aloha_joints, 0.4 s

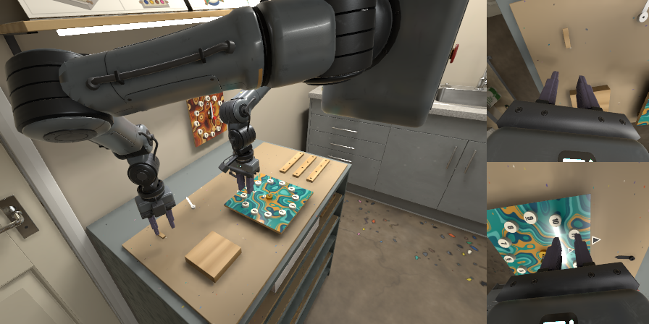R joints 71 0 -109 85 -69 -17 -98, 360 45 96, 0 0 -100, 100 5 0, 27. L joints 83 50 -121 92 -54 -6 -69, 451 338 104, 0 0 -100, -36 -93 0, 36. Torso joints 770. Base. Camera -86 584 633, 55 -66 -52, -79 -61 -7
[1.449, 0.867, -2.105, 1.610, -0.945, -0.101, -1.206, 0.39, 1.245, 0.009, -1.907, 1.487, -1.208, -0.300, -1.707, 0.29, 0.770, 0.000, 0.000, 0.000]

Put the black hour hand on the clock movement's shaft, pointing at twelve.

[1.448, 0.866, -2.105, 1.609, -0.945, -0.101, -1.206, 0.39, 1.204, 0.113, -1.812, 1.339, -1.215, -0.292, -1.375, 0.29, 0.770, 0.000, 0.000, 0.000]
